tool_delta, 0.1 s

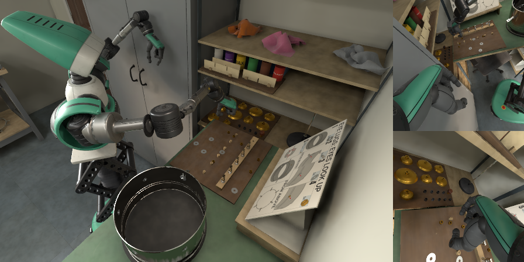R 155 692 868, 0 100 -1, 97 0 25, 20, tips 17 22 107, 17 71 108, 6 44 74, -10 40 66, -22 39 59. L -226 507 1093, -22 96 -17, -93 -16 32, 17, tips 15 -25 124, 15 -70 126, 7 -43 74, -10 -40 66, -22 -39 60. Base. Camera 833, 0 68 73, 100 0 0

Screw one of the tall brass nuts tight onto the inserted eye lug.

R499522542499500499499t499500500i500500500m500500500r500500499l500500500 L500500500500500500499t500500500i500500500m500500499r500500500l500500500 B500500500
